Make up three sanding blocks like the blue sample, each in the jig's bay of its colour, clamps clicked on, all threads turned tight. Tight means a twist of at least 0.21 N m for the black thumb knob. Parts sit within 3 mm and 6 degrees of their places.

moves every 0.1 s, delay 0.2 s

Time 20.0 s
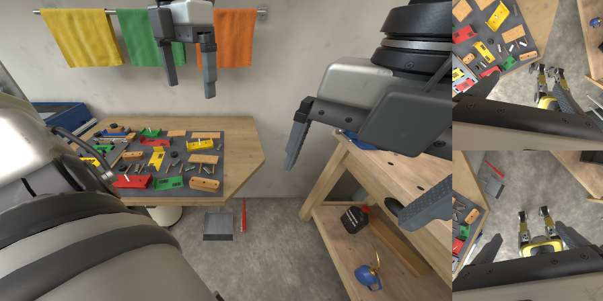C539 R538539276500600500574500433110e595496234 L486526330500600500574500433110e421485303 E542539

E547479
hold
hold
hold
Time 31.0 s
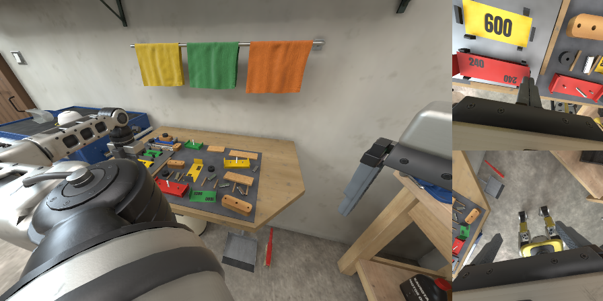C533 R549542266500600500556500417110e594499211 L418598362503600498596497474000e403545292 E556532

L498502501
L499504500501500501500
L500506500501500502500
L501506500501500503500
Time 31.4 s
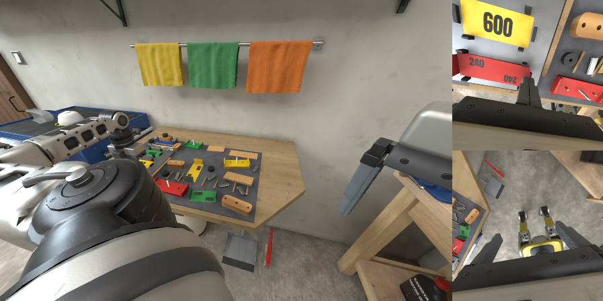C533 R549542265500600500556500417110e594499211 L417600362503600498596497474000e403545292 E556532

L501505500
L500503500500500501500
L500502500
hold
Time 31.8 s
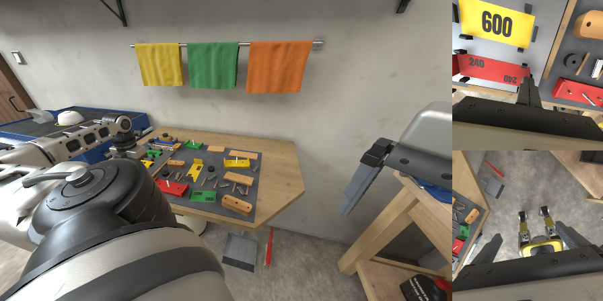C533 R549542266500600500556500417110e594499211 L417602362500600500597500474000e403545291 E556532

hold
L500500500
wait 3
L500500500500500500540
L500500500500500500540
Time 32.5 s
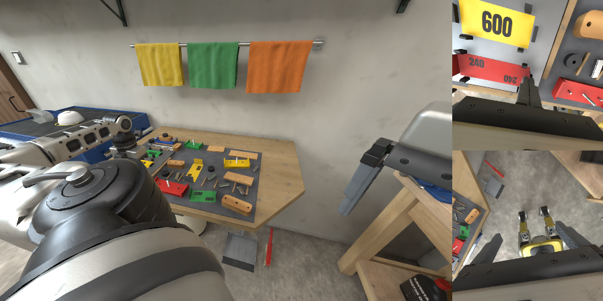C533 R549542265500600500556500417110e594499211 L417602362499600499597500474000e403545291 E556532

L500500500500500500540
L500500500500500500522
hold
hold
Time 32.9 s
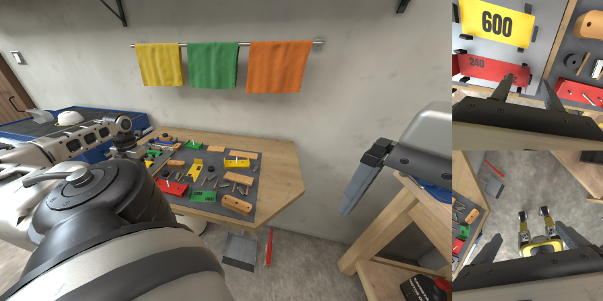C533 R549542266500600500556500417110e594499211 L417602362499600499597500474062e403545291 E556532

L500496500
L500485500
L504477501500499500500
L513480505500495500500
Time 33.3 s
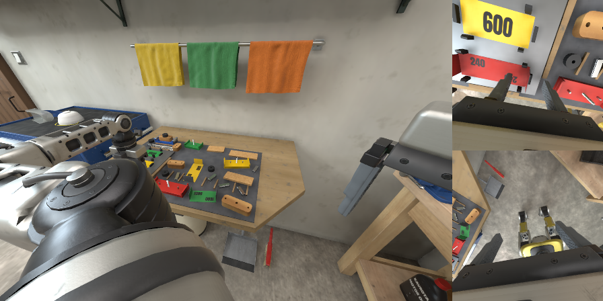C533 R549542265500600500556500417110e594499211 L417600362499600499597500474062e403545291 E556532

L523486509500490500500
L534490514500486500500
L541493516500483500500e510500529
L543495517500482500500e512502530
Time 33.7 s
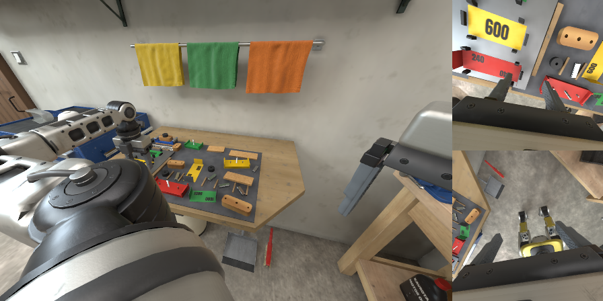C533 R549542265500600500556500417110e594499211 L424592364499600500599500484062e403542295 E556532

L543496517500482500500e514500531
L543497517500482500500e515498530
L543497517500482500500e517497530
L543498517500482500500e520495531
